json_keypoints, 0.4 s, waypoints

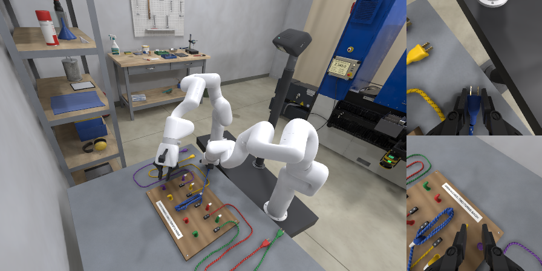R 590 49 163, 37 50 -79, 81 -59 1, 26. L 275 -55 32, -23 -44 -87, -89 46 0, 23. Camera 770 697 858, -41 -72 -56, -89 45 8
{"right": {"points": [545.6, -10.1, 257.4, 571.0, 62.9, 162.8, 608.3, 35.7, 163.0]}, "left": {"points": [302.4, -2.5, 136.6, 255.7, -44.7, 32.1, 294.2, -64.9, 32.1]}}

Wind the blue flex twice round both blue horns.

{"right": {"points": [545.9, -9.7, 257.5, 571.3, 63.3, 162.9, 608.6, 36.1, 163.2]}, "left": {"points": [300.3, -4.3, 135.7, 245.8, -43.0, 31.4, 300.4, -71.6, 31.7]}}
